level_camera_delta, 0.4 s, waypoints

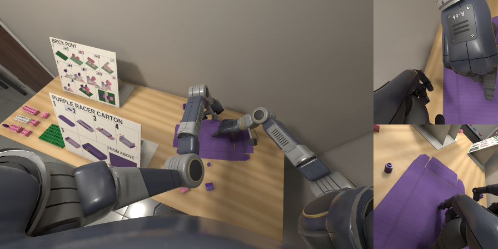R 193 683 329, 3 100 -1, -98 3 22, 63, tips 15 -4 125, 14 104 124, 6 44 70, -10 40 62, -21 39 56. L 128 648 435, -13 99 1, -90 -11 -43, 31, tips 16 -15 108, 16 -79 108, 6 -44 74, -10 -40 66, -22 -39 60. Base. Camera 1477, 0 86 51, 100 0 0

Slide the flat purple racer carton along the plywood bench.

R579504490499500498503t500496499i501497501m500500500r500501500l500501501 L540514501500500500501t500500500i500500500m500500500r501500500l500500501 B500500500
